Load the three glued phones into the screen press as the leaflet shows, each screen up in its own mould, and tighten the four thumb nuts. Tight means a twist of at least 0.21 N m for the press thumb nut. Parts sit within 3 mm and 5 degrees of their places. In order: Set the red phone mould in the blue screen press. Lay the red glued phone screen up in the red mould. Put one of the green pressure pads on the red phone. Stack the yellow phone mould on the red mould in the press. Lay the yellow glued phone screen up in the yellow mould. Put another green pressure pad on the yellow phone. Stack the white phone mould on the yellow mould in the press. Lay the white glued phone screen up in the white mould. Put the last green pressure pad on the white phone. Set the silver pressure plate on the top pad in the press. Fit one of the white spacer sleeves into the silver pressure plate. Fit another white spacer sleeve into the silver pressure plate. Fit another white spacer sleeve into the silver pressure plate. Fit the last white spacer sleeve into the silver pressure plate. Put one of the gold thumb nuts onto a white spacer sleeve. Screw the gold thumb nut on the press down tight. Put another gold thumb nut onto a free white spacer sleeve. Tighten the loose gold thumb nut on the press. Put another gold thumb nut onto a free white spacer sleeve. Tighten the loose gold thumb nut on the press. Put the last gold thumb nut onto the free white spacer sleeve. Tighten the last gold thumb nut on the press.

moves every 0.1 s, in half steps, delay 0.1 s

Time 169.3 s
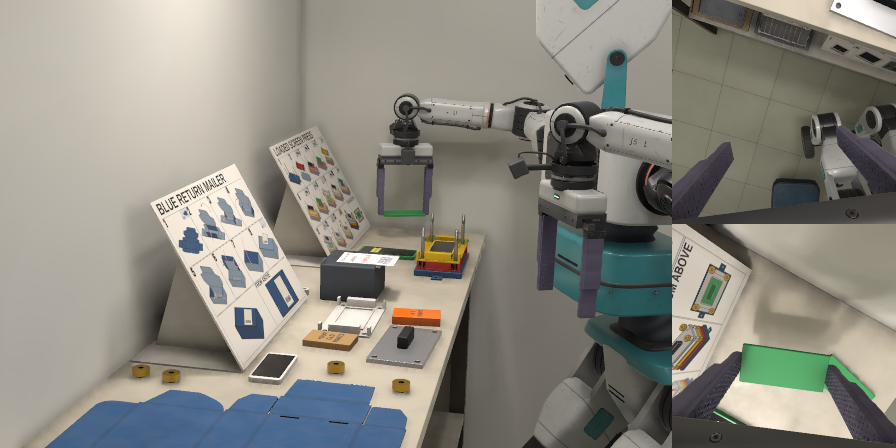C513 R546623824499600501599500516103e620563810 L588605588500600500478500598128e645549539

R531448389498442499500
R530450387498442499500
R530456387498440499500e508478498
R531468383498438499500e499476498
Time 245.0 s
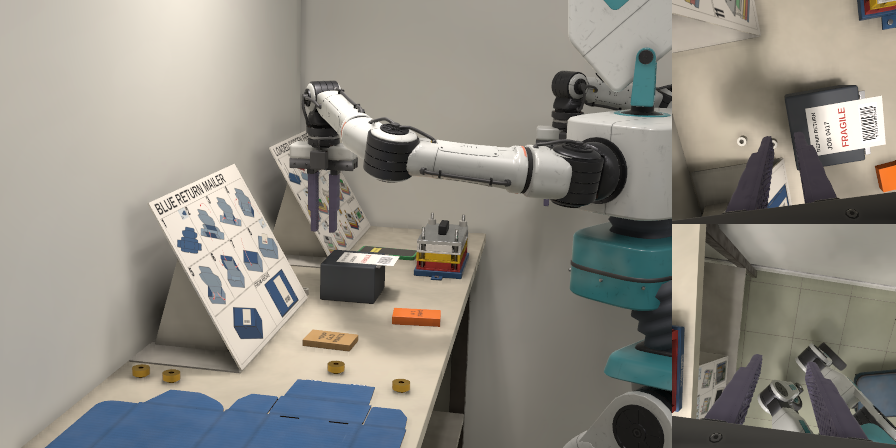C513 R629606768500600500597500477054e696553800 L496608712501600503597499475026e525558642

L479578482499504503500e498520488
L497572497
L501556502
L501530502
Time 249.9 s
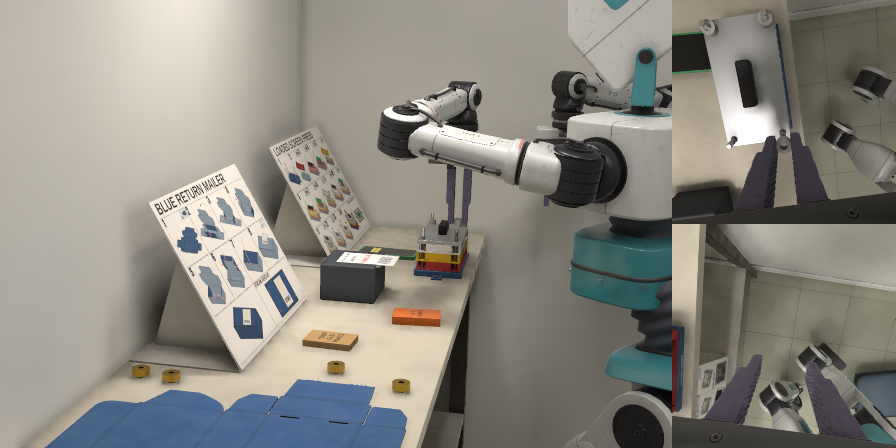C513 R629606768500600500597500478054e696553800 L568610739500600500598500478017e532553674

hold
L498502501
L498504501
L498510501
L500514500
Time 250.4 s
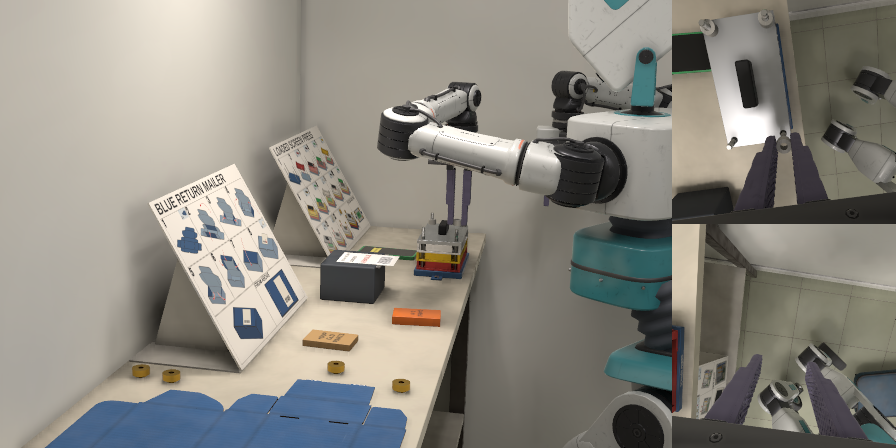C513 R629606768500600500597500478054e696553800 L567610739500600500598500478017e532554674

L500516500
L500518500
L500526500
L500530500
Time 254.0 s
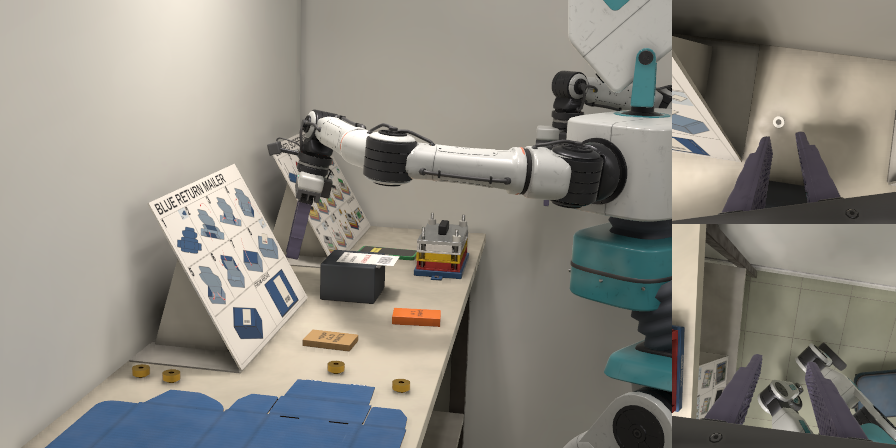C513 R629606768500600500597500477054e696553800 L478623712477597497490500599030e525560645

L476520493499486504500
L493506498499496503500
hold
L501500502
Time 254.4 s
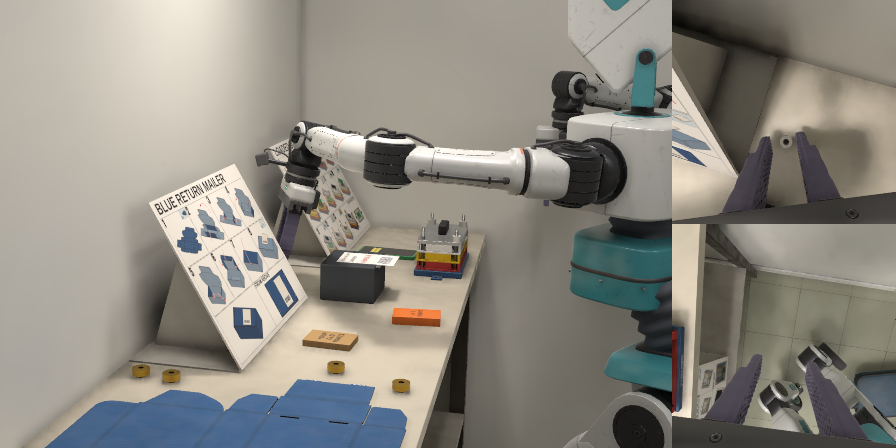C513 R629606768500600500597500478054e696553800 L473627710476597495479500598030e525562648

L501502502
L501512502
L501526504500502500500
L501540502
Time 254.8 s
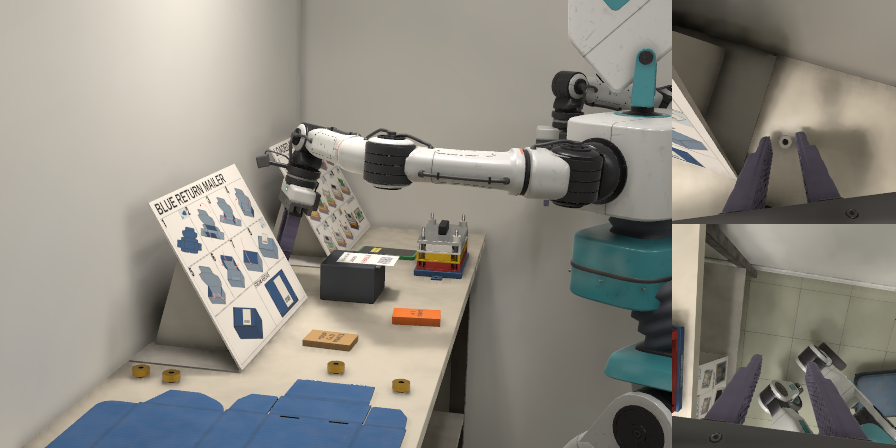C513 R629606768500600500597500478054e696553800 L473629711476597495479500598030e525563648

L500546500
L500536500
L500522500
L500512500
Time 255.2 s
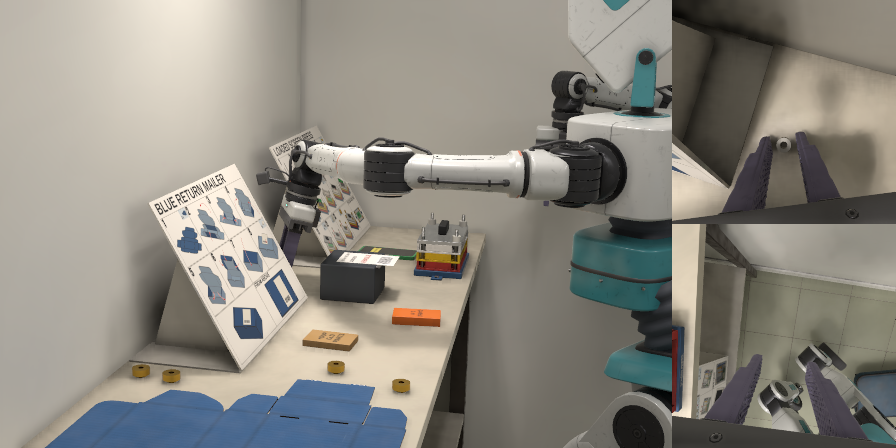C513 R629606768500600500597500478054e696553800 L473637711476597495480500598030e525566648

L500508500
hold
hold
L500500500500500500483
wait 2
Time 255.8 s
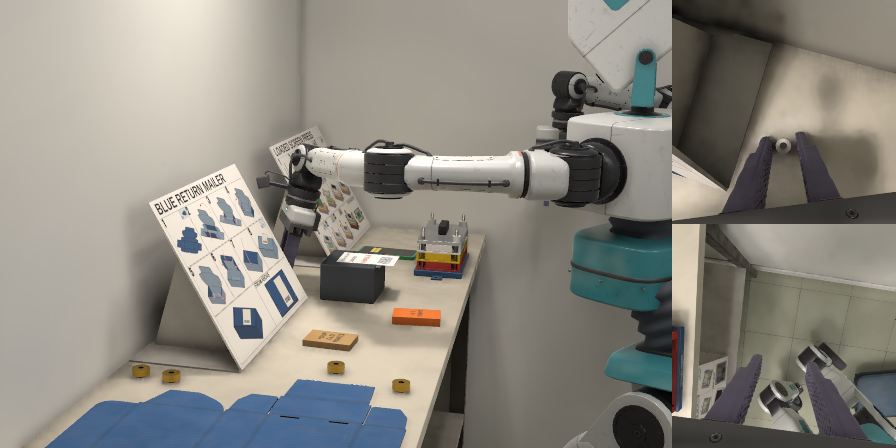C513 R629606768500600500597500478054e696553800 L473638711476597495480500598030e525567648

hold
hold
hold
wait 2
L510474505
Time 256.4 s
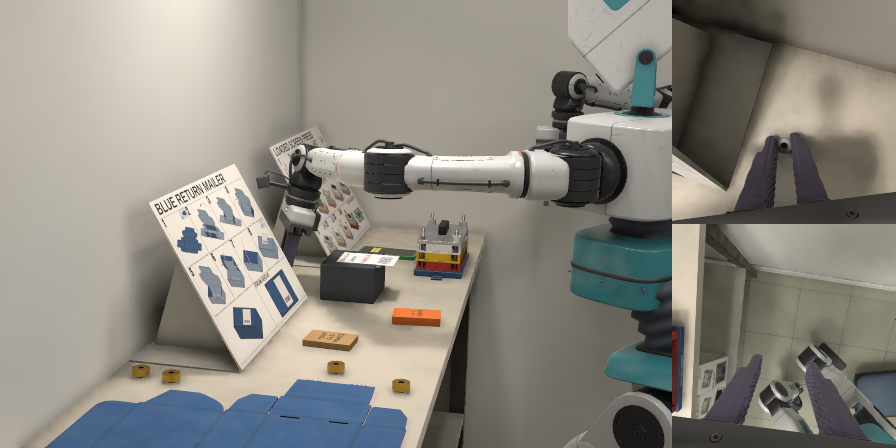C513 R629606768500600500597500478054e696553800 L473639711476597495480500598017e525567648

L523446511e502472493
L548430521500498500500
L575428531499496498500
L592434539499496498500
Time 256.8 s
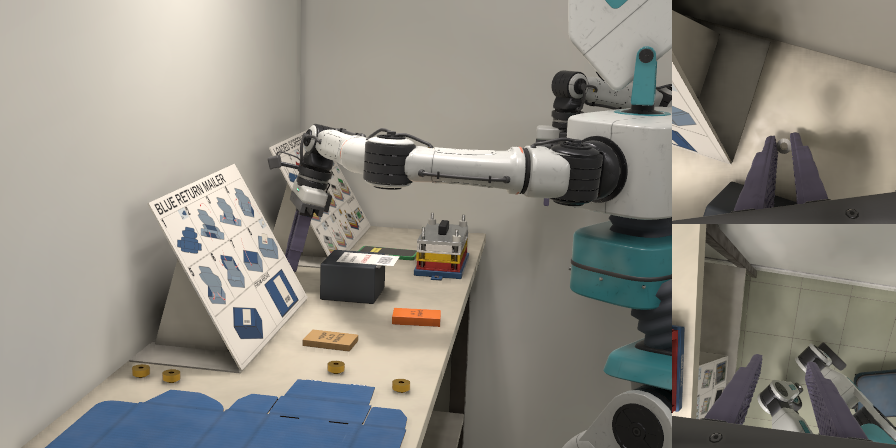C513 R629605768500600500597500478054e696552800 L481627714475597495479500598017e525563648

L600440543500496500500
L605456546500496500500e506474534
L610468548499496498500e508474542
L613476549499496498500
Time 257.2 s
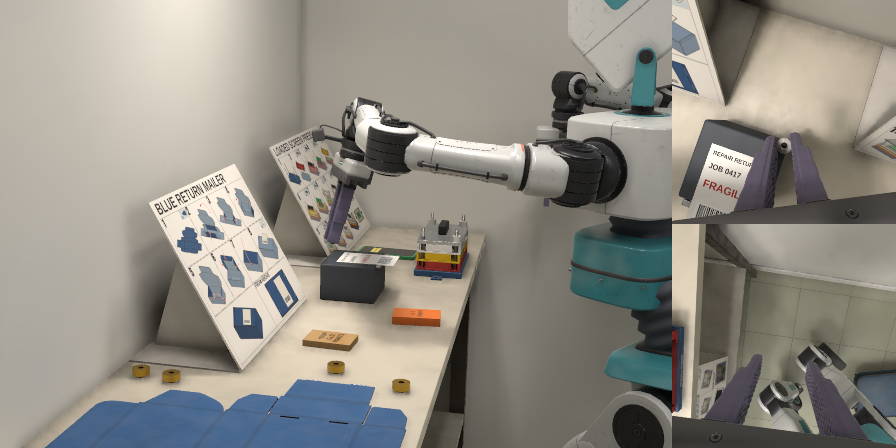C513 R629606768500600500597500477054e696553800 L503616724475597494476500597017e526557652

L613478549499496498500
L613482549499496498500
L611482550501496497500e521482565
L608482547502496499500e527470565
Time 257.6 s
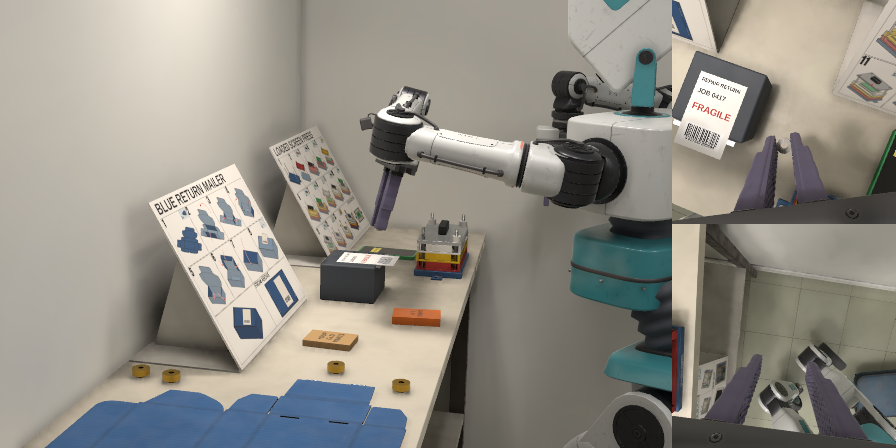C513 R629605768500600500597500478054e696553800 L525611733476597493474500596017e528554664

L600482543500496500500e533464563
L578486534499496498500e531470551
L553492524
L526502512
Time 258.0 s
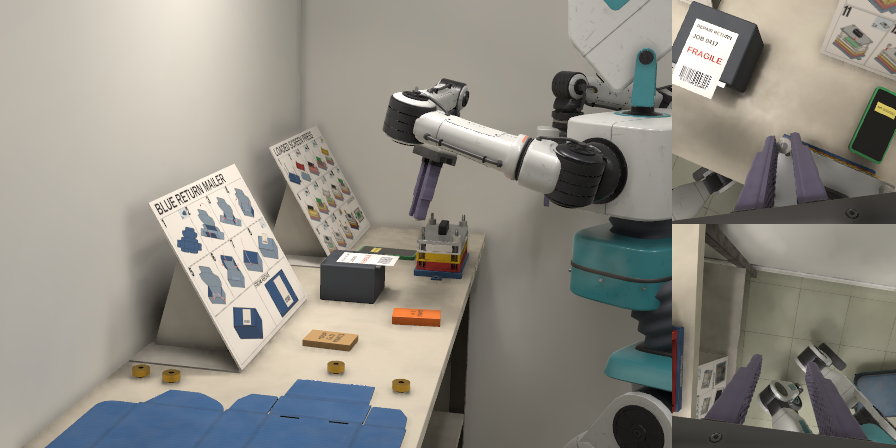C513 R629606768500600500597500477054e696553800 L547607743476597492470500596017e535547677

L508510504
L500510500
L499506498
hold
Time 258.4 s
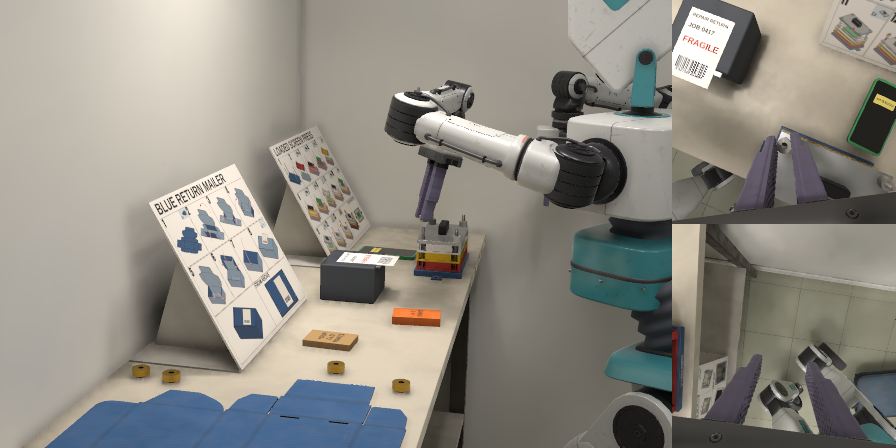C513 R629606768500600500597500478054e696553800 L549609743477597493470500596017e536547679

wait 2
L498502501
L501506502
L501510502
L500514500
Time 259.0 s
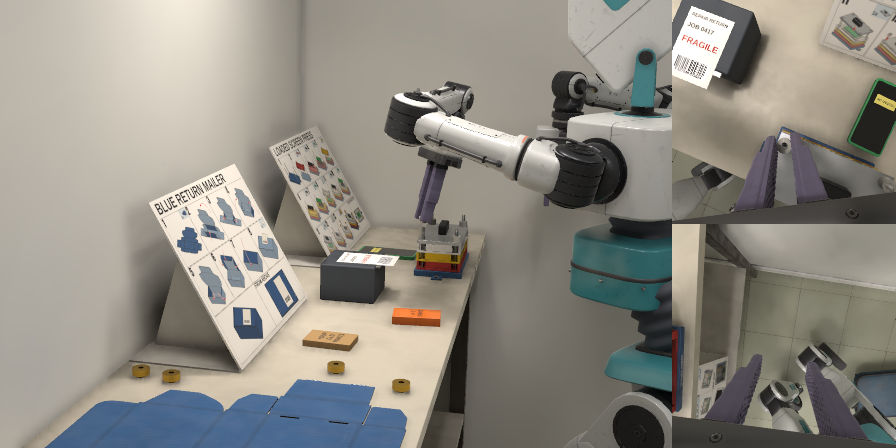C513 R629606768500600500597500478054e696553800 L549610743477597493470500595017e536548679

L500518500
L500520500
L500526500
L500530500
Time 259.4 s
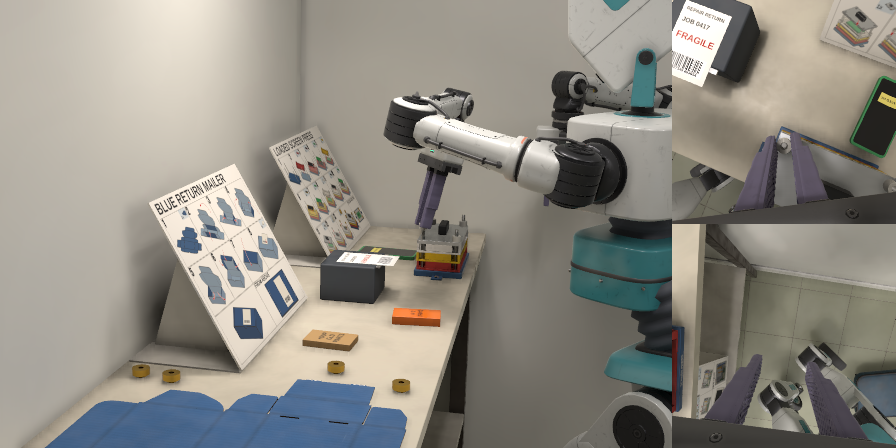C513 R629606768500600500597500477054e696553800 L549613743477597492470500596017e536550680

L500526500
L500516500
hold
hold
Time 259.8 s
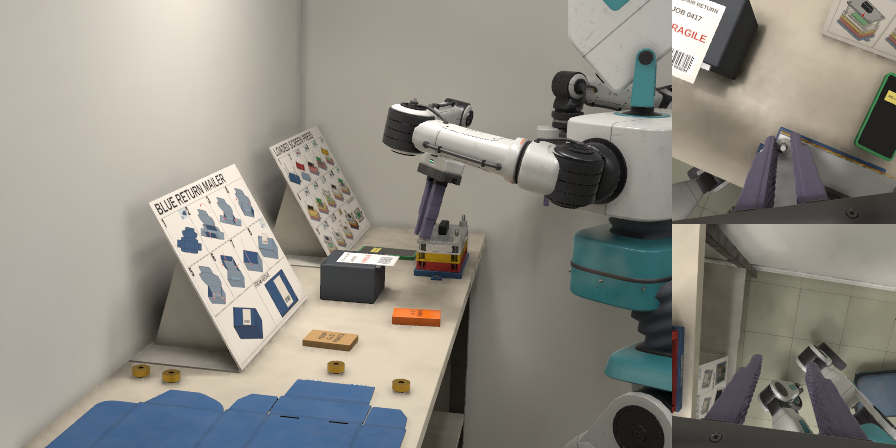C513 R629606768500600500597500477054e696553800 L549618743477597492470500596017e535552680

hold
L500500500500500500510
L500500500500500500509
hold
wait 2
